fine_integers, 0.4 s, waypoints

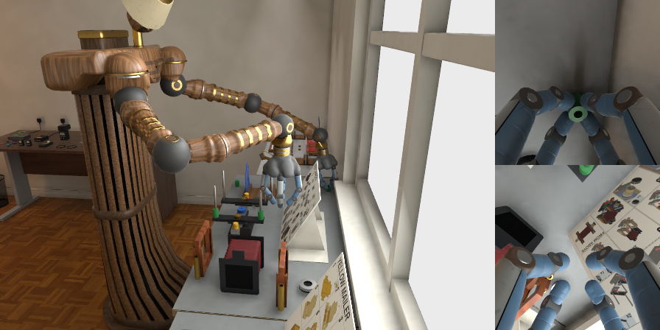R 658 -298 239, 0 0 -100, 100 -1 0, 36, tips 0 -28 179, 28 0 179, 0 28 179, -28 0 179. L 877 337 37, 20 -3 -98, 70 70 12, 18, tips 0 19 178, 19 0 178, 0 -19 178, -18 0 178. Base. Camera 728 -1551 835, -14 93 -34, 99 14 -2
65791,-29813,23944,22256,22119,4,3627,0,-2753,17939,2797,41,17903,-6,2834,17929,-2785,12,17884,87674,33672,3664,11334,27142,742,1757,0,1857,17776,1901,12,17786,12,-1860,17818,-1830,-17,17767,0,0,0

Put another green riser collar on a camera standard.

65782,-29834,23937,22259,22120,8,3625,0,-2761,17939,2858,41,17904,-6,2824,17932,-2796,19,17881,86883,32769,7300,11336,27146,746,237,0,1162,17387,701,-88,17186,12,-660,17118,-830,83,17267,8,-15,-3
